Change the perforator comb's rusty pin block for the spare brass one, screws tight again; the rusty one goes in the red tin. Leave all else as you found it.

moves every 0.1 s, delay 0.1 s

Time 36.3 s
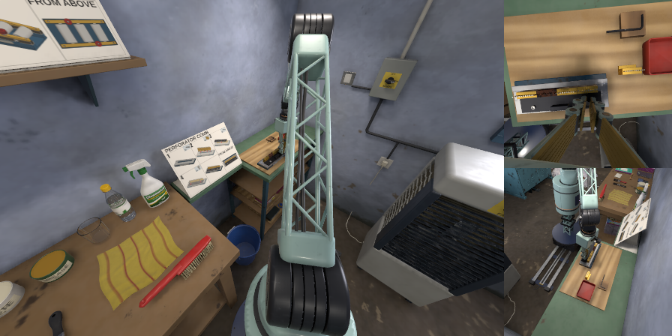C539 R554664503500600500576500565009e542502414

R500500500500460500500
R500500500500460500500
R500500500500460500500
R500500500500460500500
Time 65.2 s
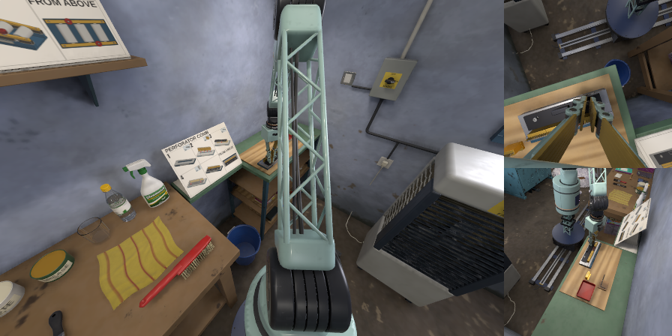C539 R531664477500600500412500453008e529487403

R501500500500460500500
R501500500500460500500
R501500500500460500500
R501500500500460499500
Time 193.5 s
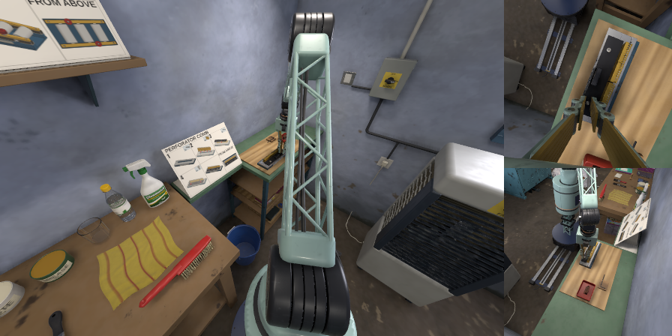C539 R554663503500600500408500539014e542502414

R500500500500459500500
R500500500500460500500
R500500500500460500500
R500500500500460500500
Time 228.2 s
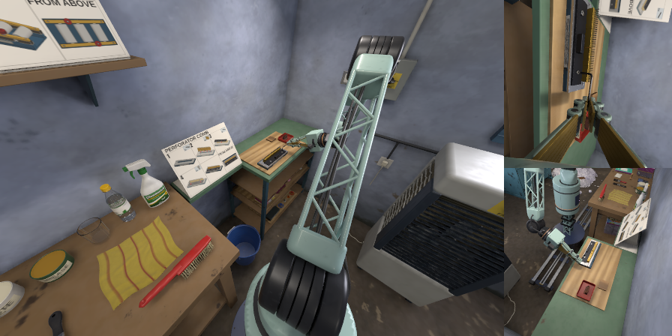C539 R569656513439548563466413535004e592514406

hold
R500503500
R500506500
R500506500500501500500
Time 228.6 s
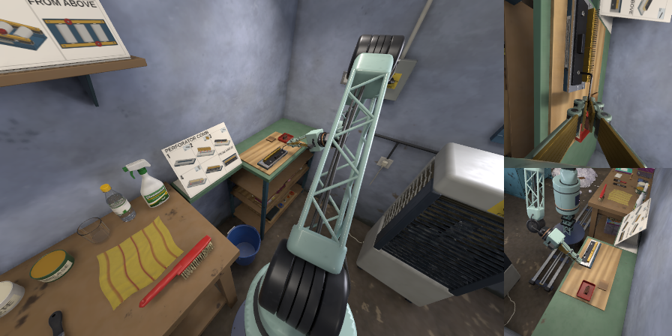C539 R569656513439549562465413535004e592514406

R500504499500502500500
R500503499500504500500
R500502499500505500500
R501502498500505500500
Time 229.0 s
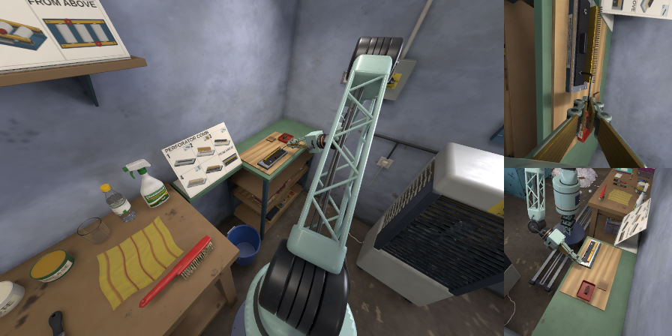C539 R569658513441549564467413536004e592515407

R502502497500504499500
hold
hold
hold
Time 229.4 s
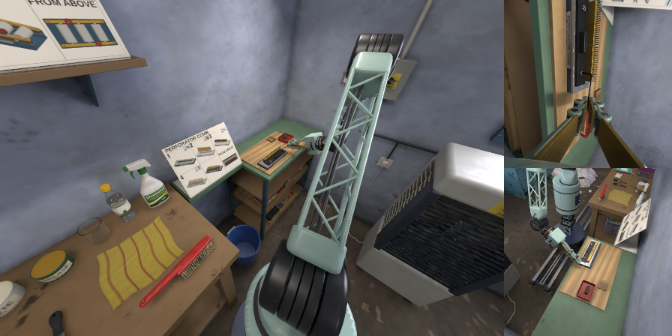C539 R570659512446549568469413538004e591513406

R500501500
R500500499501502500500
R501500497500506500500
R502500495500510500500
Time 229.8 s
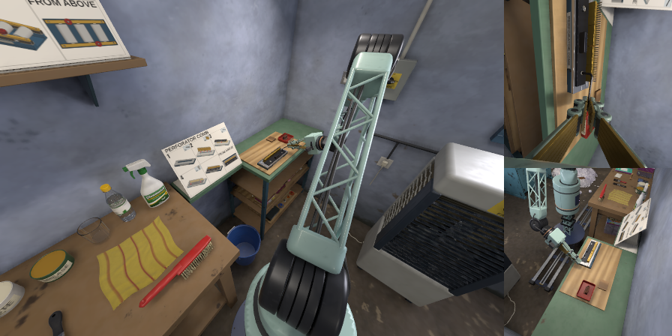C539 R570659512446549568469413538004e591513406

R503500494499511500500
R502501493498510501500
R502500493497509501500
R502500492497510501500
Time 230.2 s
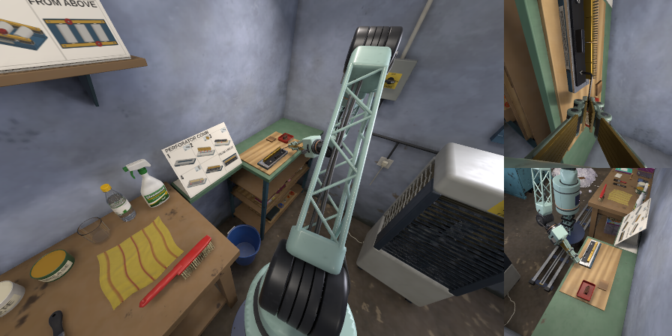C539 R571659509460547578476412541004e586509405

R502500492497510501500
R501500491498510502500
R501500491498509502500
R500500491498509502500
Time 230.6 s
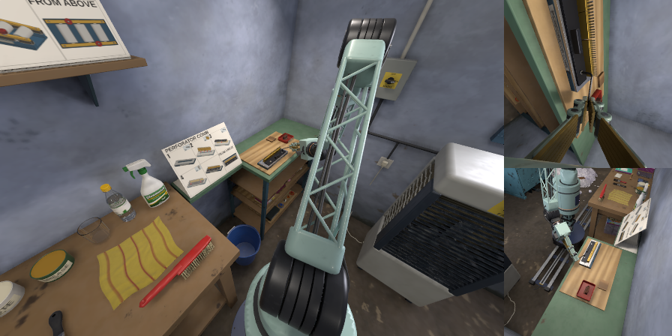C539 R572659506476548585484412545004e580505406

R500500491497509502500
R499500491498510502500
R499500491498510503500
R498501490498511503500
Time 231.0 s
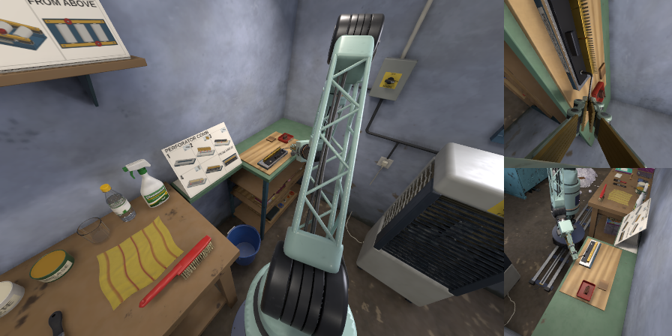C539 R573659502492548587492412547004e571503407

R498500490498511503500
R497500491498510503500
R498500494
R498500497499500503500
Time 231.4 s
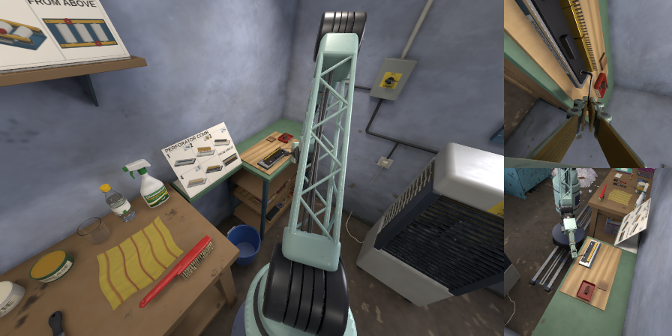C539 R572659499509548587502412548004e561501410

hold
hold
R500500501500497500500
R501500504500494500500
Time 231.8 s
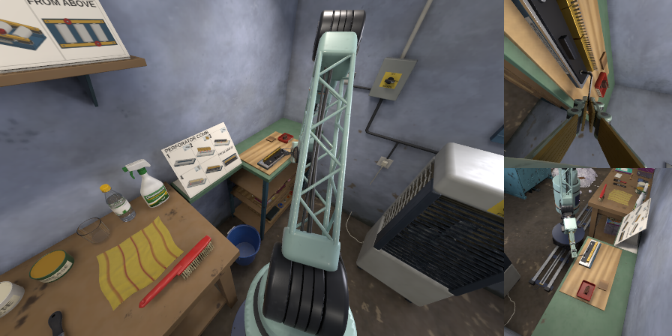C539 R572659499508549587503413549004e561501409

R501500506500492500500
R500498506501492499500
R500494503501495499500
R500492501
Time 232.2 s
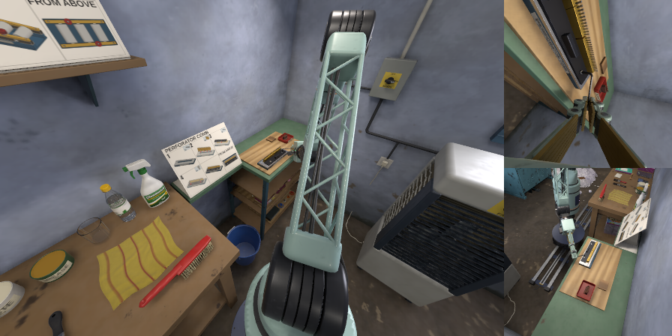C539 R573659501499549587497413549004e567501408

R499494500
hold
hold
R485497485500497500500
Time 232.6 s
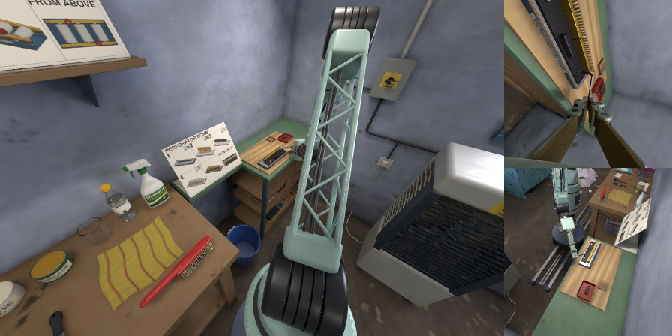C539 R573657501498549587496413549004e568499406

R471494470500493500500
R464492464500492500500
R464495466500491501500
R463494465500490501500
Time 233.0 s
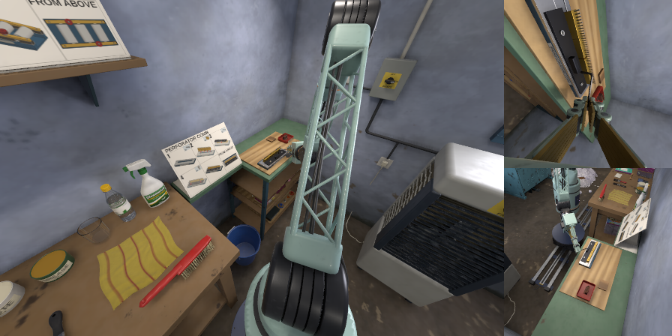C539 R563654491493549587492413548004e565496404

R467495467500491501500
R479504480500494501500
R492512494
R499511501
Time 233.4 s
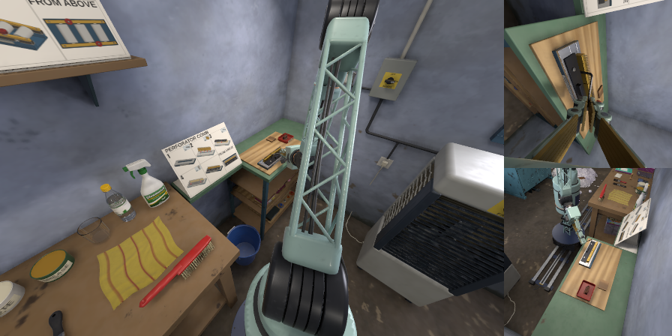C539 R550653478485549586488413548004e563494404

hold
hold
hold
R500504500
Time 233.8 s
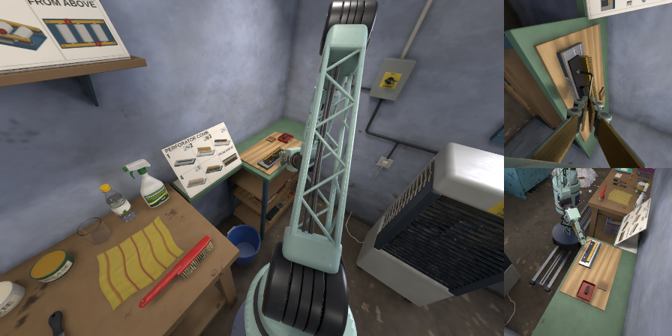C539 R550656478483549586488413547004e564497405

R500506499
R500506499
R500504499500502500500
R500503499500503500500
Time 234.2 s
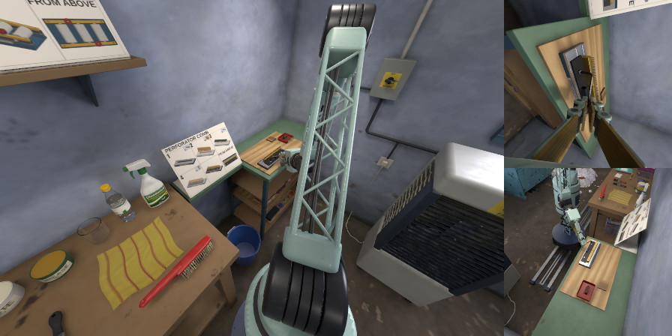C539 R550658478483549585488413547004e565498406

R500502499500504500500
R500502497500505500500
R500503497500505499500
hold
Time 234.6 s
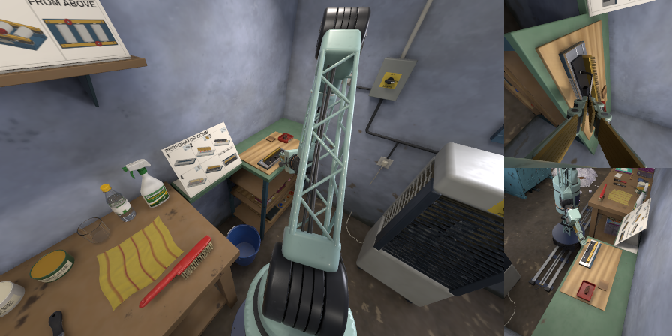C539 R550659477487549586491413548004e562500408

hold
hold
R500500497500505500500
R500500493500511500500
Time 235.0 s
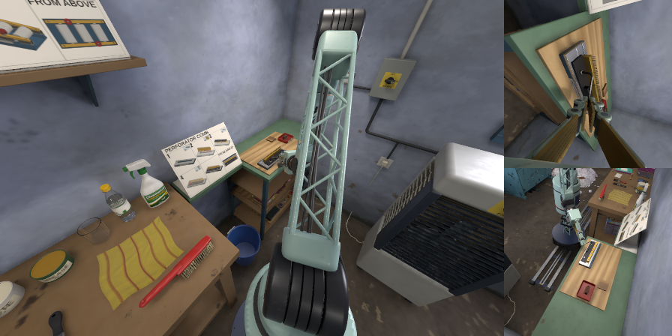C539 R550659476489549587492413548004e560500409

R498500492500513499500
R499500492499513500500
R498501492499513500500
R498501493499512501500
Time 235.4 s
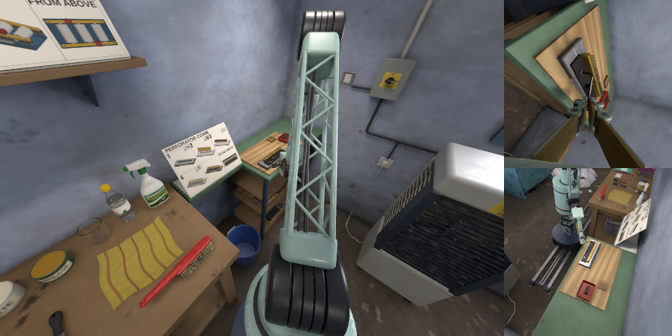C539 R550659473506548587500412548004e547501413

R497501493499511501500
R497501492499511501500
R497501492499512501500
R497501492499512501500
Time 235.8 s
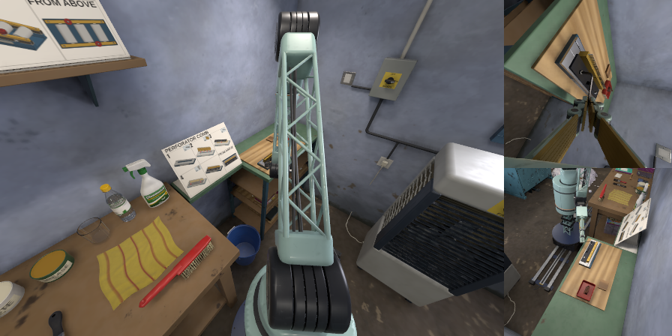C539 R548659470523548585509412547004e530501415

R496501492499512501500
R496501492500512502500
R495501492500511502500
R495500493500511502500
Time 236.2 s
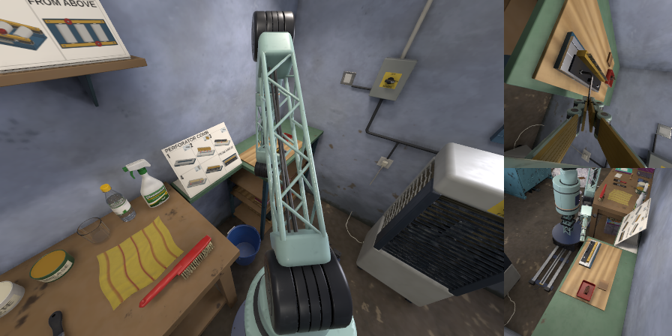C539 R547659467539548578518412545004e513501414

R495500493500511502500
R495500493500510502500
R496500495500505502500
hold
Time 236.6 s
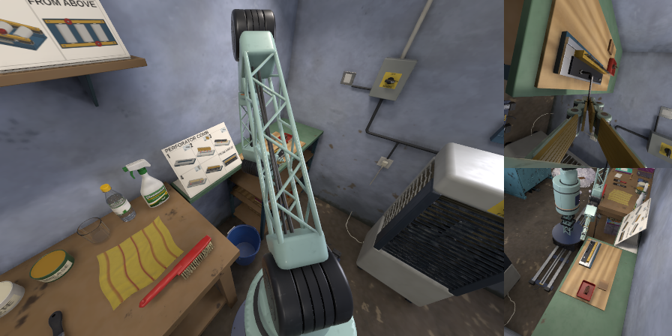C539 R545659464553548569526412541004e499500411

hold
hold
R501500501500497500500
R503500503500492500500
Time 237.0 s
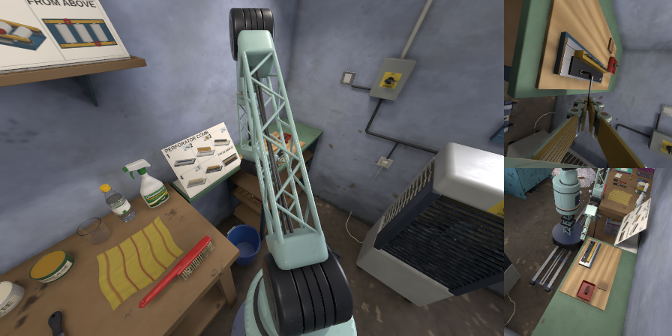C539 R545659464553549569527413541004e499500411

R505500505500490500500
R504498505499492500500
R502495503499497499500
R501492501
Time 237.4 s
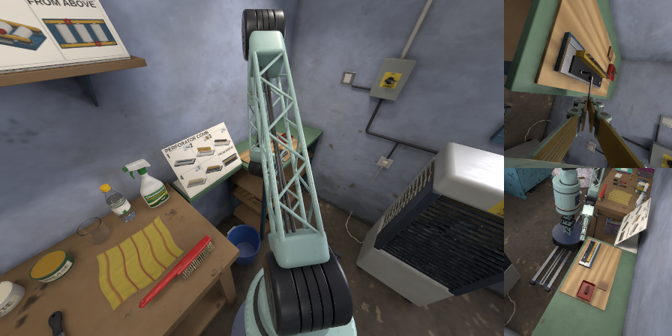C539 R546659465543549576522413544004e508500412

R500495501
hold
R500500500
hold
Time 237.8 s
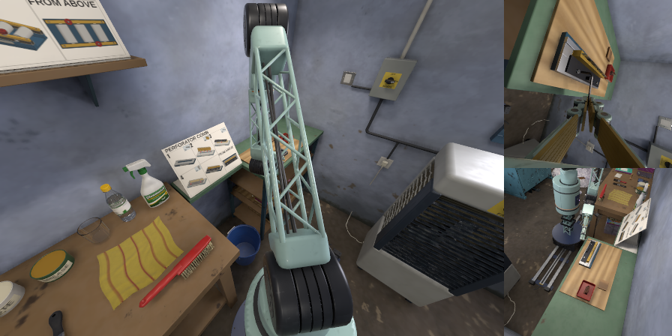C539 R546657466543549576521413544004e509497411

hold
hold
R499487513499487496500
R498475525497474493500
R499470530497468492500
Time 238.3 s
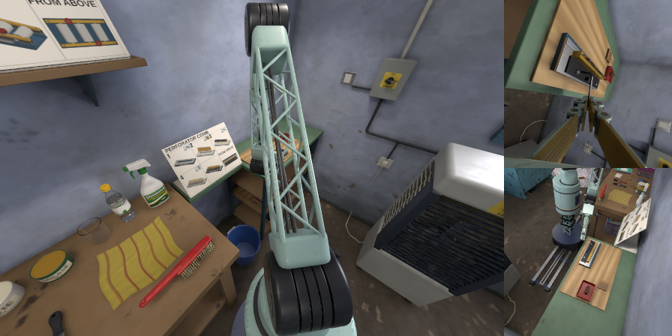C539 R547655468540548578515413546004e512496410

R497473530498467491500
R498477530501466489500
R498479530503465486500
R498483530504464484500
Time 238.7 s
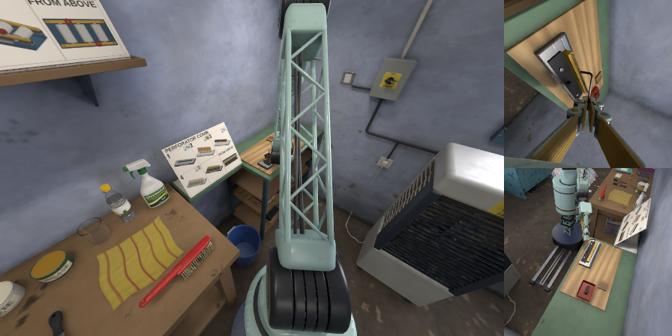C539 R545644481512547587479415549004e535486402

R498487531506464482500
R499490531508463480500
R499494531510462477500
R500497531511462475500
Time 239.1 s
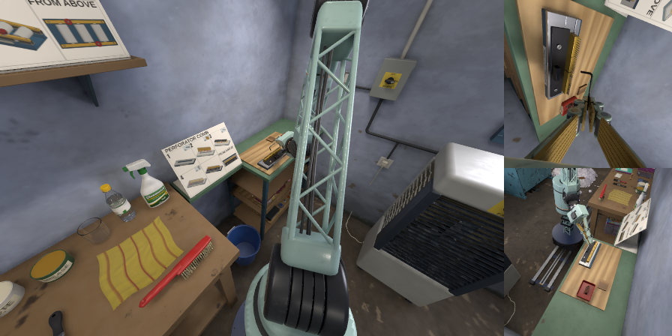C539 R544638495480542588437425522004e555486399

R499500532513462473500
R499503531514463471500
R498506530516464470500
R498508530517465470500
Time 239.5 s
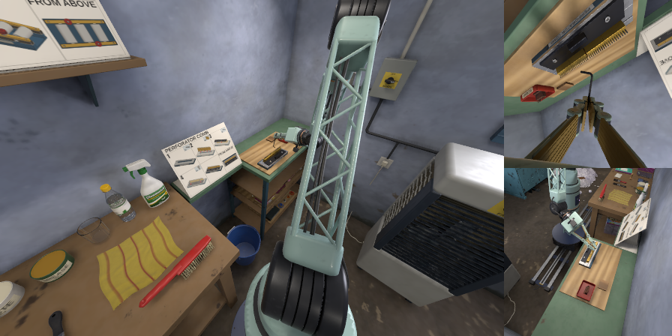C539 R542638508450542576415459468004e569493401

R497511530517466469500
R496513529517467469500
R495514529518468469500
R495516529518468469500
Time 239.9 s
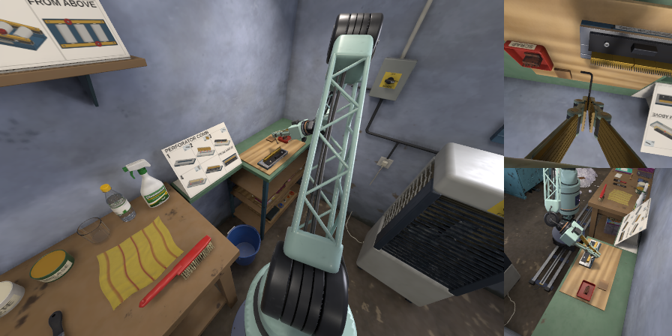C539 R541643521435552556439508421004e572504408

R494518529518468469500
R494521529517468469500
R492524528517467469500
R492525528517467469500
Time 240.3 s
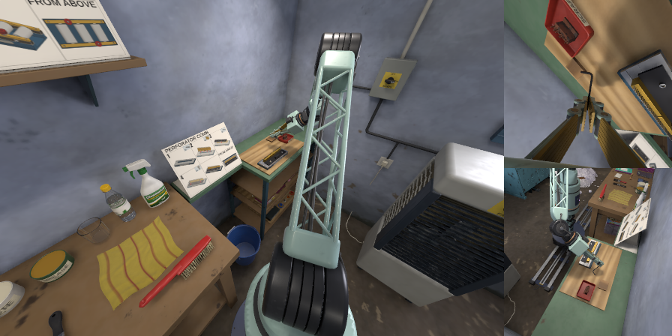C539 R539651533438569537497546411004e566514417

R492528528516467468500
R492528525514470471500
R494525516509483482500
R497521505504495493500
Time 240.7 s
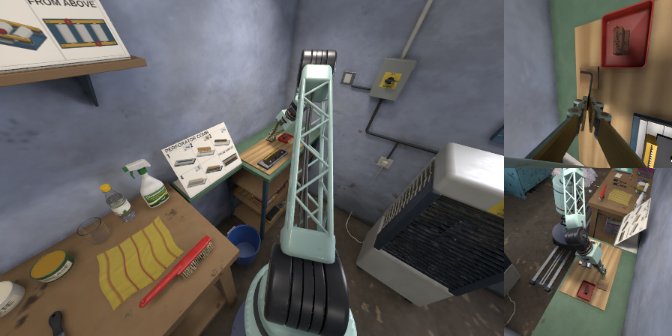C539 R536663545455585526560550438004e554525426

R499515500
R500510499
R500505499
hold
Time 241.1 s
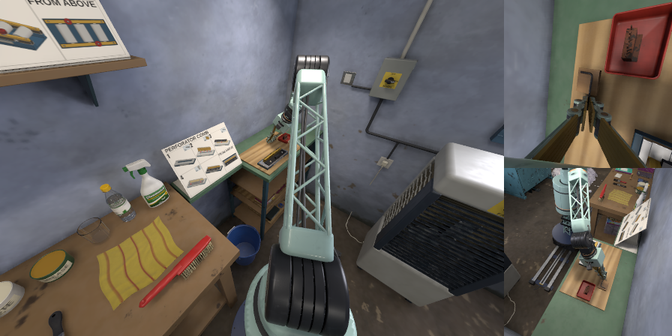C539 R535670546459587528566549443004e552528428

hold
R500502500499500500510
R500502500500500500508
hold
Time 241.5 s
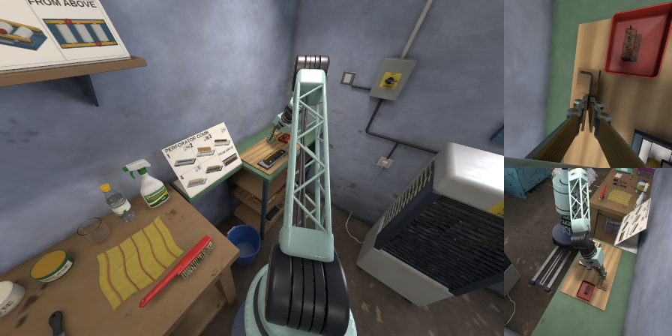C539 R535670546460587528566549443006e552528428

hold
R501499499
R506489496
R511477493499500500540
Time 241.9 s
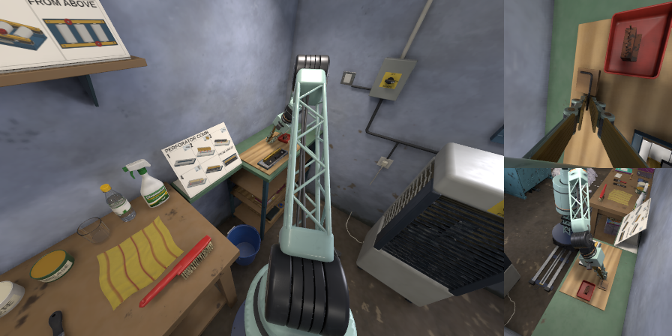C539 R535670546460587528566549443014e552528427

R514467491499500500540
R513465490499500500540
R513464490499500501540
R514463491499500500540
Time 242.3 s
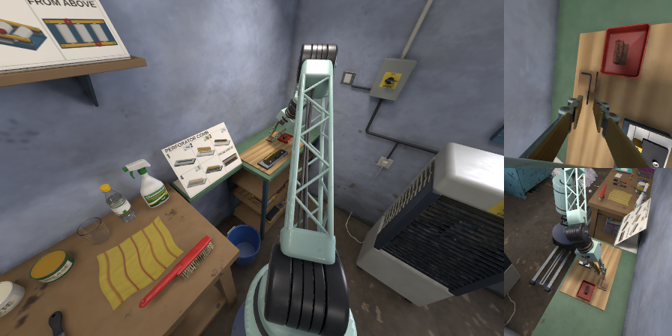C539 R541658542460587528566549442036e555518422

R515463491499499500540
R514463490
R514463490
R512467491
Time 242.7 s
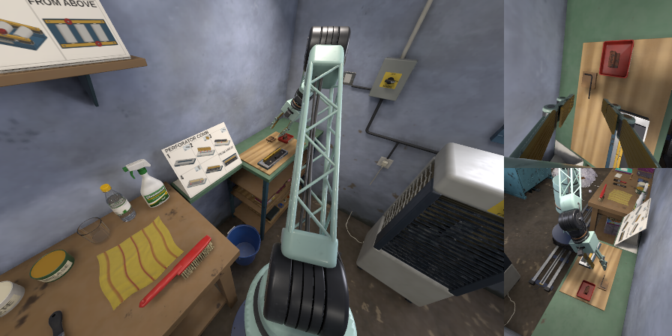C539 R547642538460587528566549443080e557508415

R508481494
hold
R499502501
hold
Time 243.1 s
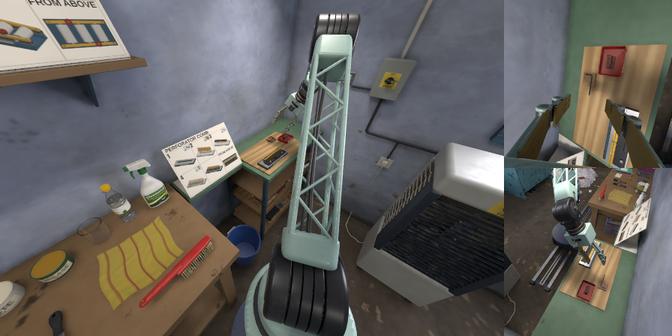C539 R551633535460587528566549442090e559502411

hold
R500500500
hold
hold
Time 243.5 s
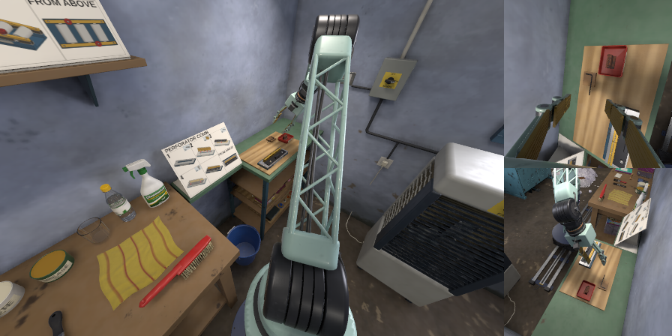C539 R550633535459587527566549442090e559503412

hold
hold
hold
hold
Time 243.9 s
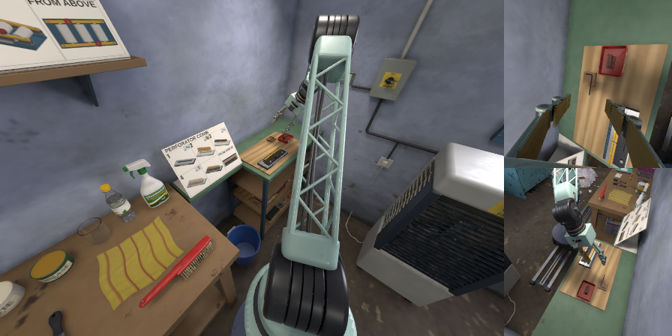C539 R551633535459587527566549442090e559503412

hold
hold
hold
hold
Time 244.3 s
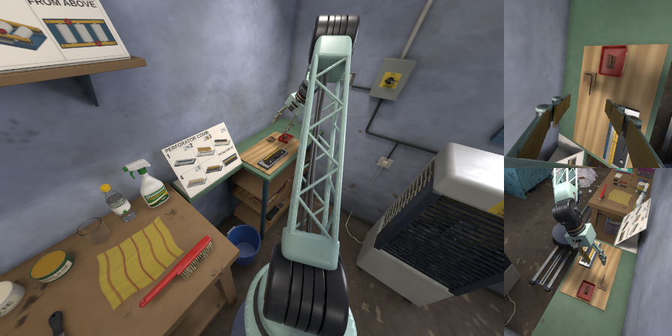C539 R551633535459587527566549442090e559503412

done
